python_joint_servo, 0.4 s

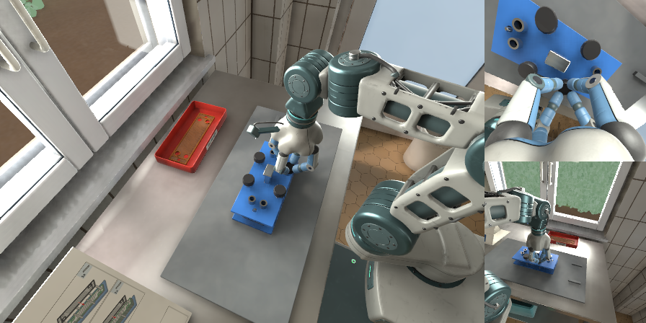R joints -18 33 -17 123 0 74 86, 452 -15 1026, 1 0 -100, -21 -98 0, 18, tips 0 -19 158, 18 0 157, 0 18 158, -19 0 157. Torso joints 557. Base. Camera 380 379 1570, 27 -52 -81, -89 -45 -2
arm.servo_j([-0.311, 0.584, -0.298, 2.145, 0.000, 1.288, 1.506])
arm.gripper.move(0.018)
arm.move_thumb(0.000, -0.019, 0.158)
arm.move_index(0.018, 0.000, 0.157)
arm.move_middle(0.000, 0.018, 0.158)
arm.move_ring(-0.019, 0.000, 0.157)
torso.move(0.557)
base.move(0.000, 0.000, 0.000)

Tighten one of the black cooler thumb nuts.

arm.servo_j([-0.451, 0.789, -0.233, 2.116, 0.009, 1.254, 2.421])
arm.gripper.move(0.019)
arm.move_thumb(0.000, -0.018, 0.158)
arm.move_index(0.020, 0.000, 0.159)
arm.move_middle(0.000, 0.019, 0.159)
arm.move_ring(-0.021, 0.000, 0.159)
torso.move(0.556)
